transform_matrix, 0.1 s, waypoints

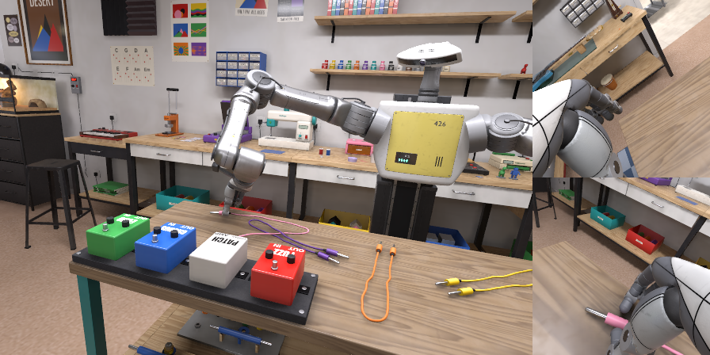R 458 -590 11, 11 -29 -95, -94 -34 0, 11, tips 16 31 122, 18 71 124, 6 47 80, -10 44 71. L 559 376 287, 0 0 -100, -100 0 0, 104, tips 9 10 133, 25 -112 135, 6 -113 135, -11 -113 131. Base. Camera 1285 -189 382, -92 -30 -26, -32 95 5
right matrix: 0.323 -0.940 0.108 0.458 -0.895 -0.340 -0.288 -0.590 0.308 -0.004 -0.951 0.011; gripper: 0.011; thumb: 0.016 0.031 0.122; index: 0.018 0.071 0.124; middle: 0.006 0.047 0.080; ring: -0.010 0.044 0.071
left matrix: 0.001 -1.000 0.000 0.559 -1.000 -0.001 0.002 0.376 -0.002 0.000 -1.000 0.287; gripper: 0.104; thumb: 0.009 0.010 0.133; index: 0.025 -0.112 0.135; middle: 0.006 -0.113 0.135; ring: -0.011 -0.113 0.131
base: 0.000 0.000 0.000

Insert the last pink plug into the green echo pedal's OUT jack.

right matrix: 0.331 -0.937 0.115 0.458 -0.891 -0.350 -0.288 -0.590 0.310 -0.007 -0.951 0.007; thumb: 0.017 0.031 0.122; index: 0.018 0.070 0.124; middle: 0.006 0.047 0.079; ring: -0.011 0.044 0.070
left matrix: 0.001 -1.000 0.001 0.559 -1.000 -0.001 0.001 0.377 -0.001 -0.001 -1.000 0.287
